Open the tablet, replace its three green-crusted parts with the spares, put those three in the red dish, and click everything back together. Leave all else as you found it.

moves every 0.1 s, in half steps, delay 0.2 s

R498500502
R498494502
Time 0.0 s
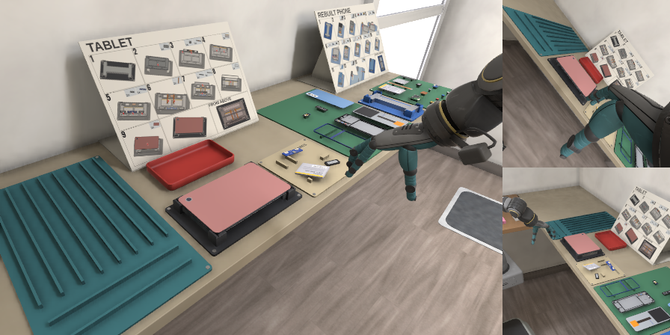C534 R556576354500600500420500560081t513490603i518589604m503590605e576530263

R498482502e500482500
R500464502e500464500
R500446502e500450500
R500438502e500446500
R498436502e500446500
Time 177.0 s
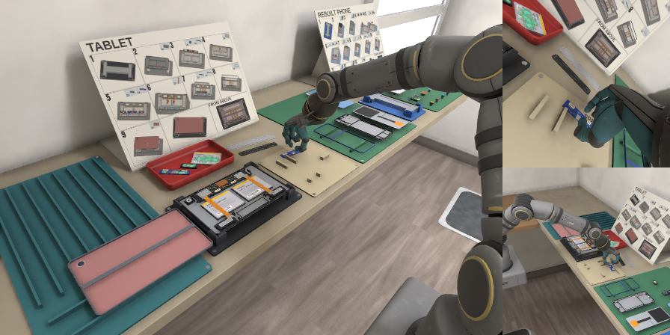C534 R533608430506600493448509585005t514527590i515553591m506537563e580528349

R498518498
R498510498500500500500
hold
R500502500
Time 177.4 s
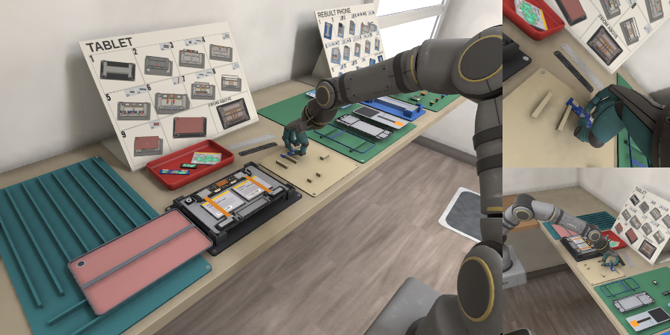C534 R533611430506600494448509585005t514527590i515553591m506537563e579528350

Ri500500501
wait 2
Rt500505501i500496501
Rt500504500
Rt500504500i500495500
Rt500503500i500495500
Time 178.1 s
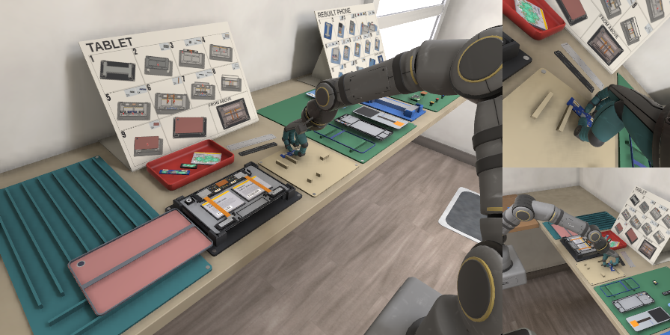C534 R533611430506600494448508585001t514530591i515550592m506537563e579528350

Ri500495500
Rt500498500i500498500
Rt500501499i500499499m499500499
Rt501503497i501497497m500500497
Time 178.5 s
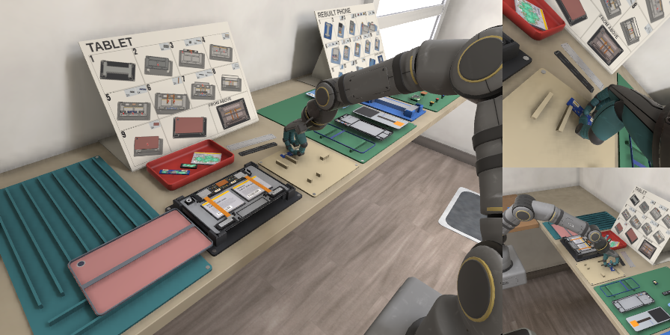C534 R533611430506600494448508585000t514531591i515547592m506537563e579528350

Rt501505497i501495497
Rm500500497
Rt500506497m500500497
hold
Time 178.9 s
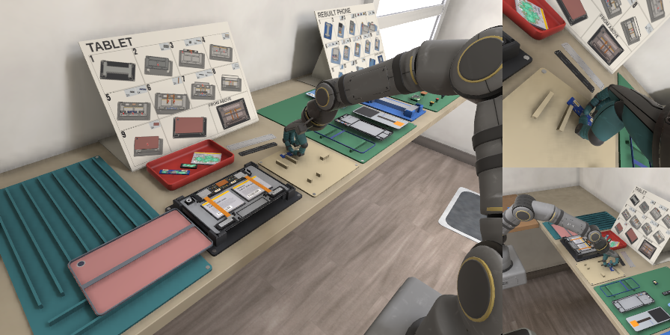C534 R533611430506600494448509585000t515530590i516546591m506537560e579528350

Rm500500497
hold
hold
Rm500500498
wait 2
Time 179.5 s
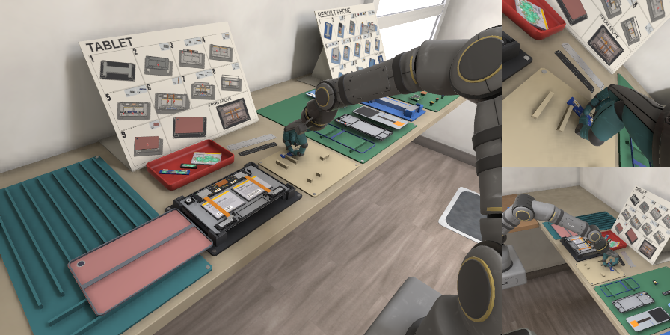C534 R533611430506600494448509585000t515530590i516546591m506537555e579528350

R500500500m500501498
R500498500
R500494500
R500488500
R498482502
R498476502
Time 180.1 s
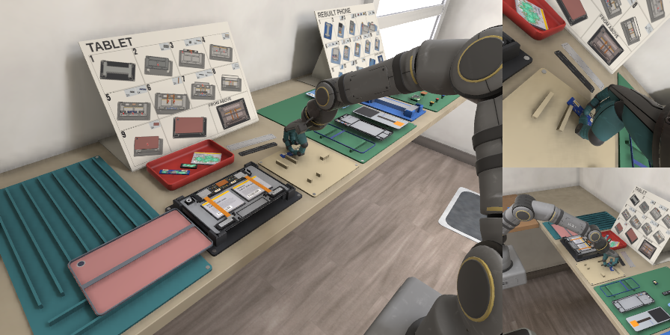C534 R533611430506600493448509585000t515530590i516547591m506538553e579528350

R498478502
hold
hold
hold
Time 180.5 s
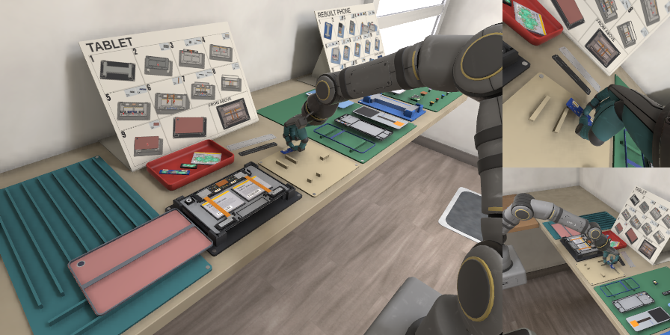C534 R533607430506600493448509585000t514531590i516547591m506538553e579527349

hold
R495486488500498500500
R489476473502496502500
R480472451502494502500
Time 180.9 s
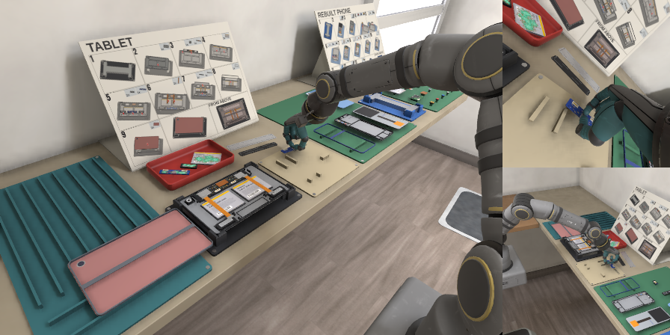C534 R533607430506600493448509585000t514531590i516547591m506538553e579527349

R471474433502492502500
R460480412502492502500e499456446
R455484398502492502500
R451488386502490502500
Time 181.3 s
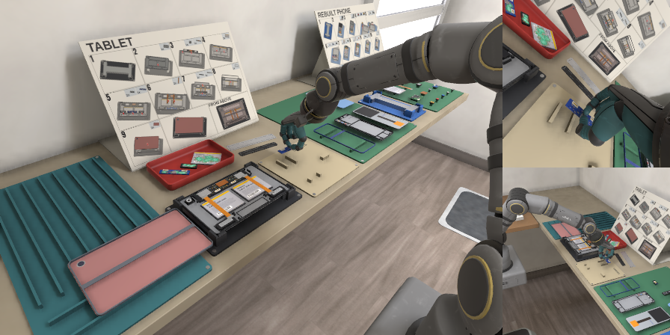C534 R529603422505600495445507583000t514531590i516547591m506538553e580522344

R448492377502490504500
R446496373502490504500
R446500373502490504500
R448504379502490502500
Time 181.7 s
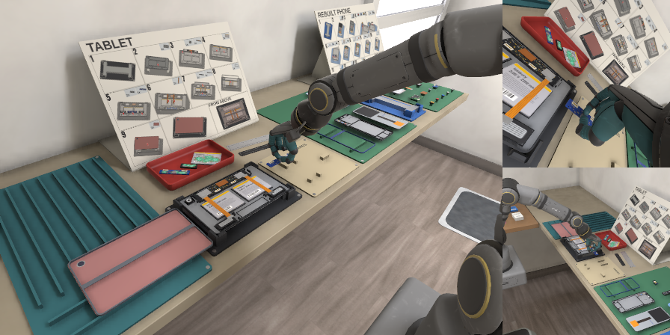C534 R521601403503600497441504580000t514531590i516547591m506538553e578514332

R451508388502490502500
R459512402500492502500
R464514416500492504500
R471516437500492504500
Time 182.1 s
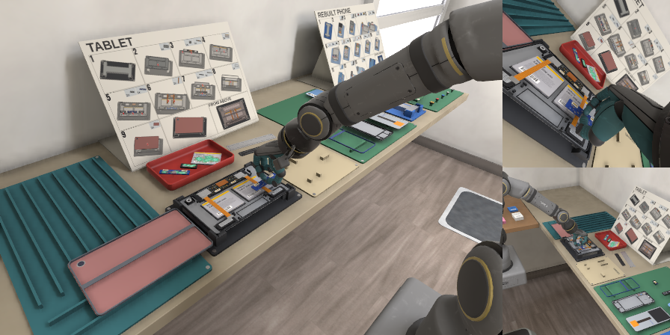C534 R512601383502600499436502577000t514531590i516547591m506538553e573508319

R478518453
R487514473500496502500
hold
hold
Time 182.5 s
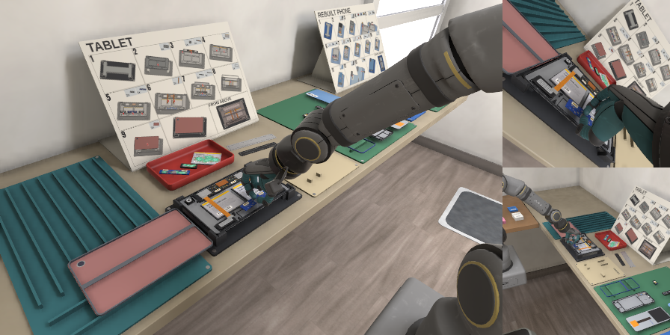C534 R508604372500600500433500574000t514531590i516547591m506538553e570507313

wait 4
R500500502
hold
hold
R500504502500504500500
R498508502500510500500
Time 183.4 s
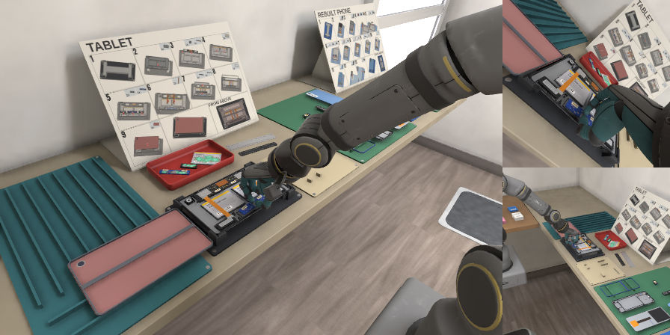C534 R507605371500600500433500574000t514531590i516547591m506538553e570507313

R498510502
R498510502
hold
hold
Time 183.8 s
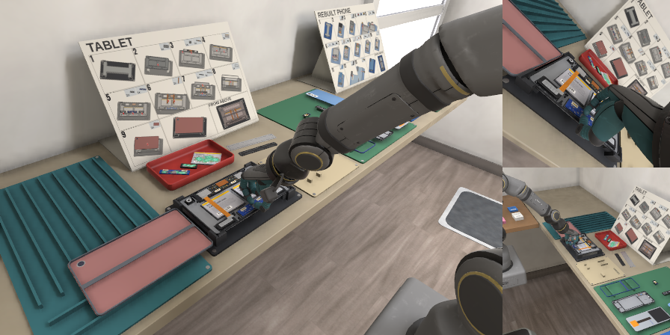C534 R507606372500600500436500577000t514531590i516547591m506538553e568507313

hold
hold
R500502502500504500500
R500500502500506500500
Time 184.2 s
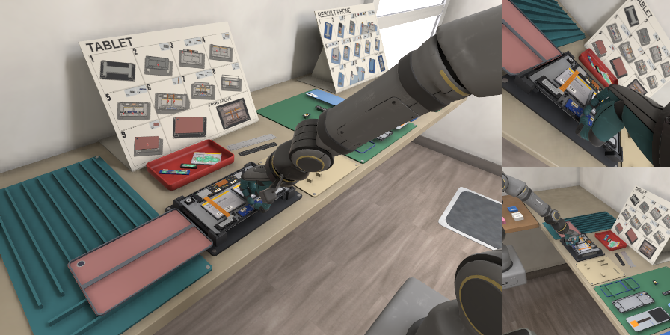C534 R507606372500600500436500577000t514530590i516546591m506538553e568507313

hold
hold
R500506502
R500512500t502506498
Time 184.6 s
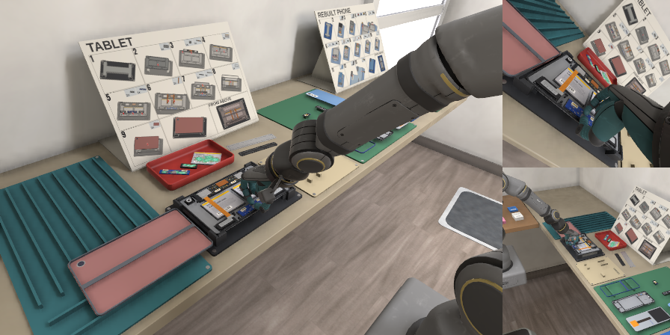C534 R507606372499600500438500579000t514530590i516546591m506538553e567507312

R500518500
R500522500
R500522500
R500518502
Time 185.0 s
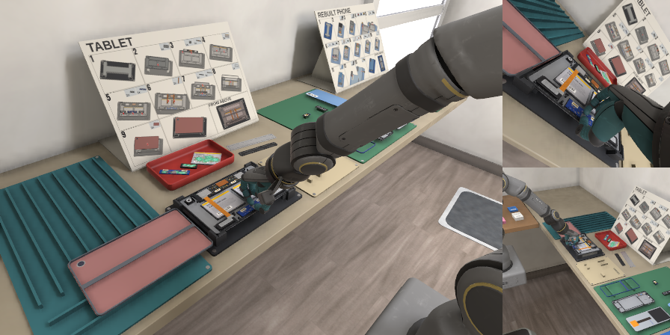C534 R507607372499600501438499579000t514530589i516546590m506538553e566507313

R500506502
R500498502498500496500
R500496502
hold
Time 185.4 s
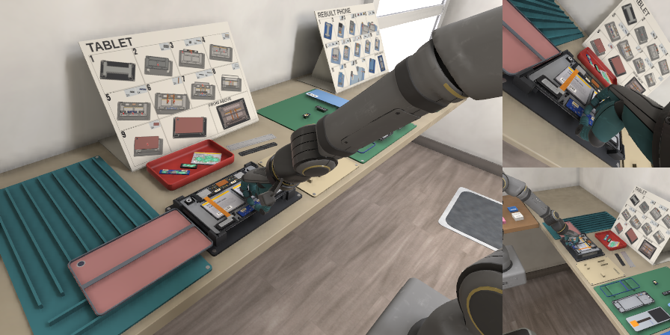C534 R507607372499600501438499579000t514530589i516546590m506538553e567507313

hold
R500498502
hold
hold
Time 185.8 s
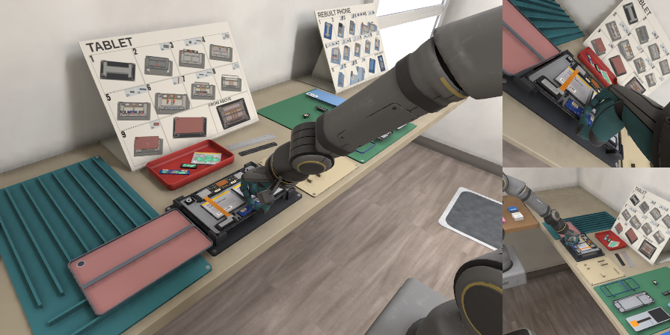C534 R507607372500600500438500579000t514530590i516546591m506538553e567507312

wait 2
Rt501503498i501497498
Rt500500499i500500499
Rt500499500i500501500
Rt500498500i500502500
Rt500497500i499503500
Rt500497500i499505500m500499502
Rm500499506
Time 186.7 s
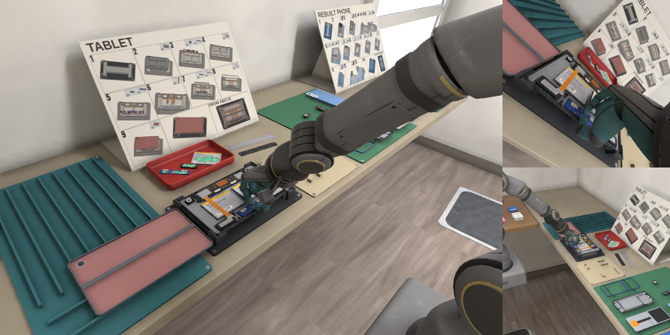C534 R507606372500600500438500579001t514529590i516547591m506538553e567507312

Rm500498506
R500498500t501500500m500499506
R500494500m500500504
R500490500m500501503
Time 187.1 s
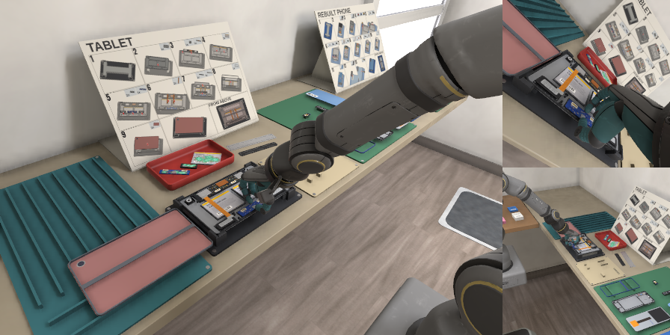C534 R507606372500600500438500579005t514527590i515552591m506536558e567507312

R500486502
R500488502
R500492502
hold
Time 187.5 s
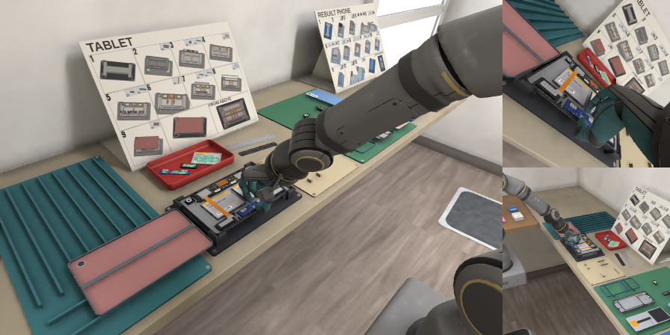C534 R507605371500600500438500579005t515527590i515552591m506537562e568507311

hold
hold
R496496502500486500500t500499500i500501500
R490494504500470500500
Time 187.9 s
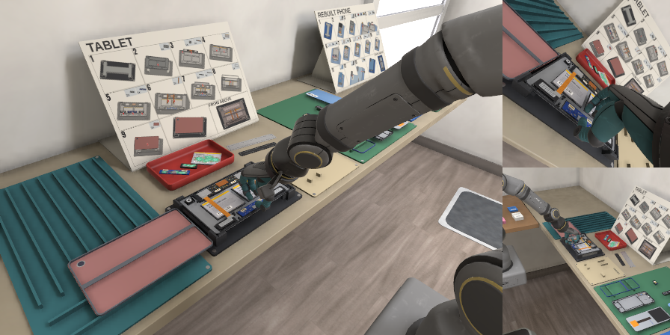C534 R507604372500600500438500579005t515527590i515552591m506537562e568507311

R482492505500454500500
R476492507500444500500e547514568
R468490508500438502500
R463490510500434502500
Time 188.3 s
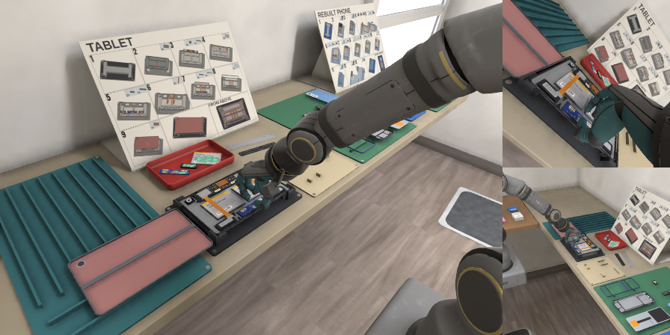C534 R505604372501600500426501567006t515526590i515553591m506537562e571508316

R459490510500430504500
R457494510500426502500
R455498512500424502500
R453500512500424500500
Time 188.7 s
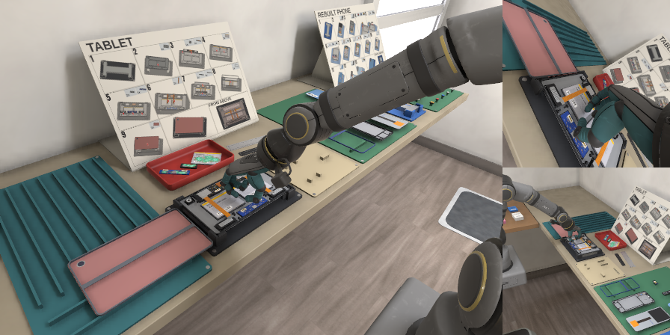C534 R499602373500600500406500534007t515526590i515553591m506537562e581515334

R455502510500424500500
R458502508500424500500
R462502508500426500500
R466504506500430500500
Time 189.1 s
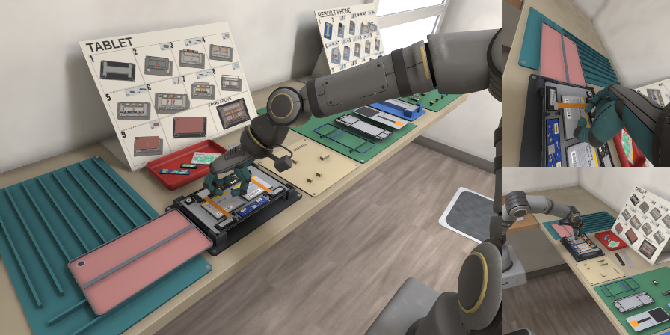C534 R492602374500600500400500496007t515526590i515553591m506537562e583525346

R470504507500434500500
R474504505500438500500
R478504503500444500500
R482506503500450500500
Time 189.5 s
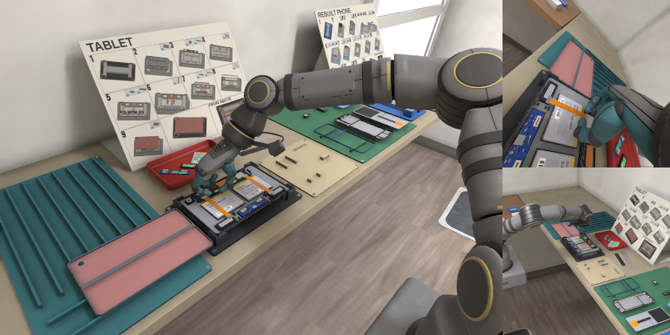C534 R486602376500600500410500456007t515526590i515553591m506537562e577538357

R490504502500466500500
hold
hold
hold
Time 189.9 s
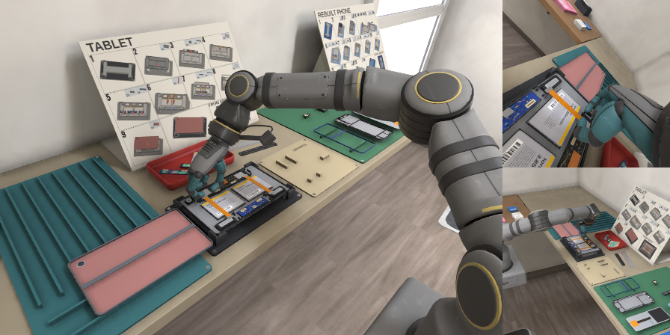C534 R483603376500600500427500432007t515526590i515553591m506537562e569546361

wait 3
R500498500
hold
hold
R498508498
R498518498
R498520498
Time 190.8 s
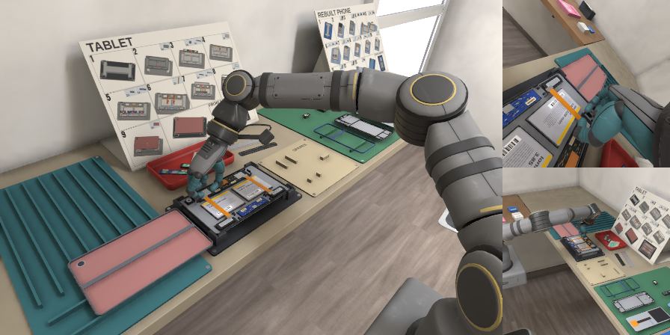C534 R483603376500600500429500430007t515526590i515553591m506537562e568546361

R500518500
hold
hold
hold
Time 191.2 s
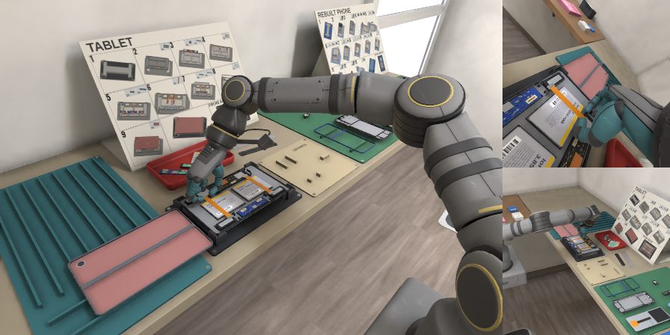C534 R482606376500600500429500430007t515526590i515553591m506537562e567547361

hold
Rt500503500i500498500
Rt500505500i500496500
hold
Ri501496500
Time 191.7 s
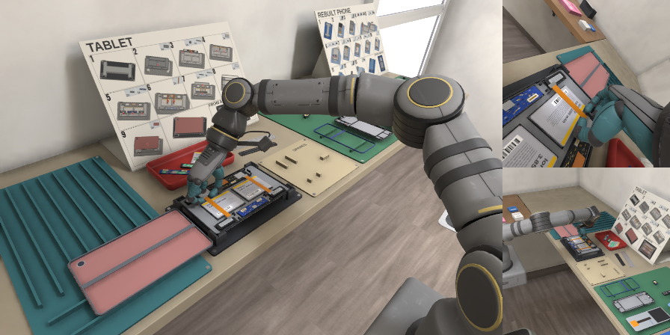C534 R482607376500600500429500430005t515527590i515552591m506537562e568548361

Rt500502500
Rt500499500i500499500
Rt500501498i500497498m500500499
Rm500500497
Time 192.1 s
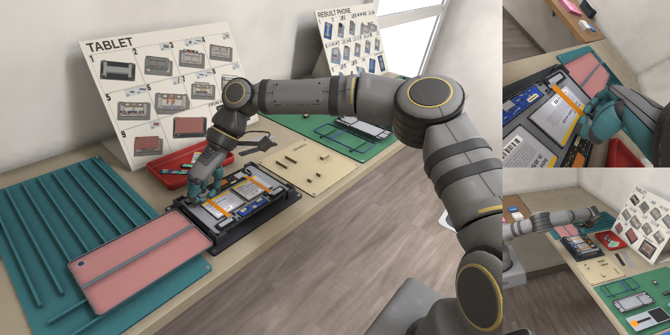C534 R482607376500600500429500430000t515531591i516548591m506537562e568548361

Rt500503499i500497499
Rm500500497
Rm500500497
Ri501497499
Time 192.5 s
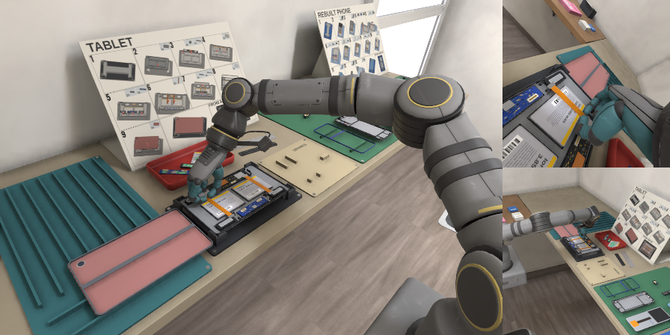C534 R482607376500600500429500430000t515531590i516547591m506537559e568548361

Rt501503499m500500498
hold
hold
R500496500
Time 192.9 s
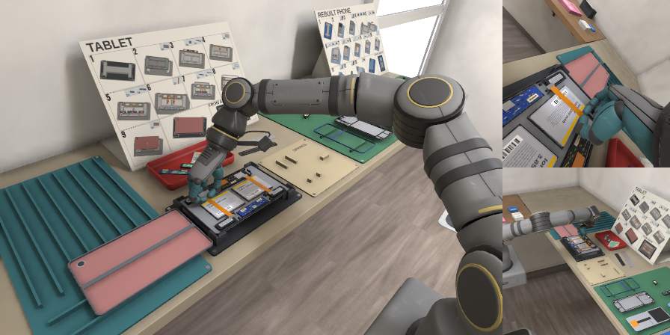C534 R482607376500600500429500430000t515531590i516547591m506537556e568548361

R500492500
R500488500
R500486500
R500482500
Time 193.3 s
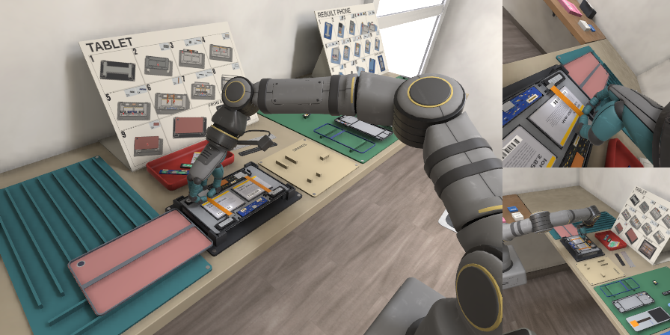C534 R482606376500600500429500430000t515531590i516547591m506537556e568547361

R500482500
R500486500
hold
hold
